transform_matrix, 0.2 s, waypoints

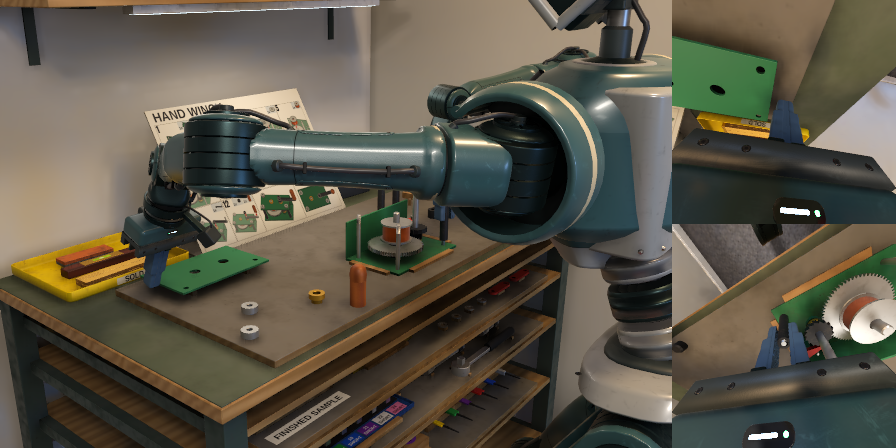R 378 -179 82, 0 -1 -100, 26 96 -1, 14. L 604 325 50, 37 1 -93, 1 100 2, 0. Base. Camera -303 941 490, 61 -72 -32, -76 -65 0
right matrix: -0.965 0.263 -0.002 0.378 0.263 0.965 -0.007 -0.179 0.000 -0.007 -1.000 0.082; gripper: 0.014
left matrix: -0.930 0.008 0.367 0.604 0.013 1.000 0.013 0.325 -0.367 0.016 -0.930 0.050; gripper: 0.000
base: 0.000 0.000 0.000

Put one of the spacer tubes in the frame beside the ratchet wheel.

right matrix: -0.965 0.263 -0.002 0.378 0.263 0.965 -0.006 -0.179 0.001 -0.006 -1.000 0.073; gripper: 0.000
left matrix: -0.930 0.008 0.368 0.604 0.013 1.000 0.012 0.325 -0.367 0.016 -0.930 0.050
